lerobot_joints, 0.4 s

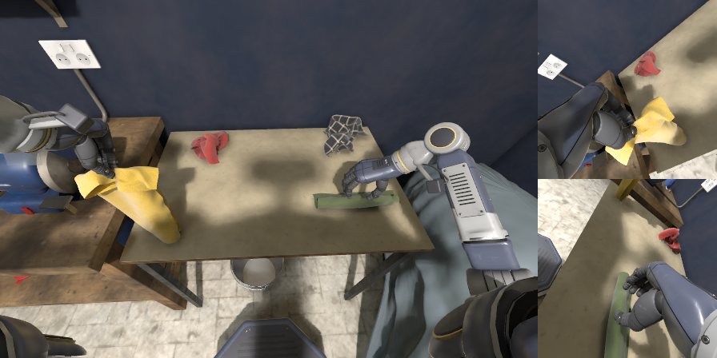R joints 64 54 -58 86 83 -98 -63, 455 -286 901, -1 0 -100, 25 97 0, 40, tips 15 19 125, 21 74 125, 4 74 125, -12 75 122, -28 77 109. L joints 85 103 -66 117 91 -74 37, 425 294 1087, 0 0 -100, -100 2 0, 0, tips 14 -30 124, 18 -44 123, 3 -46 125, -13 -47 121, -27 -49 109. Torso joints 547. Base. Head -3 50. Camera 110 -4 1404, 64 -3 -77, -5 -100 0
{"right_j1.pos": 63.5, "right_j2.pos": 53.5, "right_j3.pos": -57.9, "right_j4.pos": 85.9, "right_j5.pos": 83.2, "right_j6.pos": -98.4, "right_j7.pos": -62.9, "right_grip.pos": 42, "right_thumb_x.pos": 15.0, "right_thumb_y.pos": 18.9, "right_thumb_z.pos": 124.6, "right_index_x.pos": 20.9, "right_index_y.pos": 74.2, "right_index_z.pos": 125.4, "right_middle_x.pos": 4.0, "right_middle_y.pos": 74.0, "right_middle_z.pos": 125.0, "right_ring_x.pos": -12.3, "right_ring_y.pos": 75.2, "right_ring_z.pos": 121.8, "right_little_x.pos": -27.5, "right_little_y.pos": 76.9, "right_little_z.pos": 109.0, "left_j1.pos": 84.8, "left_j2.pos": 103.0, "left_j3.pos": -66.3, "left_j4.pos": 116.6, "left_j5.pos": 91.2, "left_j6.pos": -74.2, "left_j7.pos": 36.7, "left_grip.pos": 0, "left_thumb_x.pos": 13.7, "left_thumb_y.pos": -29.8, "left_thumb_z.pos": 123.6, "left_index_x.pos": 17.9, "left_index_y.pos": -44.2, "left_index_z.pos": 123.1, "left_middle_x.pos": 3.2, "left_middle_y.pos": -45.7, "left_middle_z.pos": 124.9, "left_ring_x.pos": -12.6, "left_ring_y.pos": -47.2, "left_ring_z.pos": 121.5, "left_little_x.pos": -27.2, "left_little_y.pos": -49.2, "left_little_z.pos": 109.5, "t1.pos": 547.1, "forward.pos": 0.0, "left.pos": 0.0, "turn_left.pos": 0.0, "pan.pos": -3.1, "tilt.pos": 49.9}

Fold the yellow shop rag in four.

{"right_j1.pos": 63.5, "right_j2.pos": 53.5, "right_j3.pos": -57.9, "right_j4.pos": 86.0, "right_j5.pos": 83.2, "right_j6.pos": -98.4, "right_j7.pos": -62.9, "right_grip.pos": 42, "right_thumb_x.pos": 14.6, "right_thumb_y.pos": 19.1, "right_thumb_z.pos": 124.5, "right_index_x.pos": 20.9, "right_index_y.pos": 74.1, "right_index_z.pos": 125.4, "right_middle_x.pos": 4.0, "right_middle_y.pos": 74.0, "right_middle_z.pos": 125.0, "right_ring_x.pos": -12.0, "right_ring_y.pos": 74.7, "right_ring_z.pos": 122.3, "right_little_x.pos": -27.5, "right_little_y.pos": 76.9, "right_little_z.pos": 109.0, "left_j1.pos": 85.1, "left_j2.pos": 103.3, "left_j3.pos": -66.2, "left_j4.pos": 116.7, "left_j5.pos": 90.7, "left_j6.pos": -74.6, "left_j7.pos": 38.0, "left_grip.pos": 0, "left_thumb_x.pos": 16.8, "left_thumb_y.pos": -49.5, "left_thumb_z.pos": 117.5, "left_index_x.pos": 19.3, "left_index_y.pos": -36.4, "left_index_z.pos": 119.8, "left_middle_x.pos": 4.4, "left_middle_y.pos": -41.3, "left_middle_z.pos": 122.7, "left_ring_x.pos": -12.6, "left_ring_y.pos": -47.2, "left_ring_z.pos": 121.5, "left_little_x.pos": -27.1, "left_little_y.pos": -49.6, "left_little_z.pos": 109.5, "t1.pos": 547.1, "forward.pos": -0.1, "left.pos": 0.2, "turn_left.pos": 0.0, "pan.pos": -3.1, "tilt.pos": 49.9}
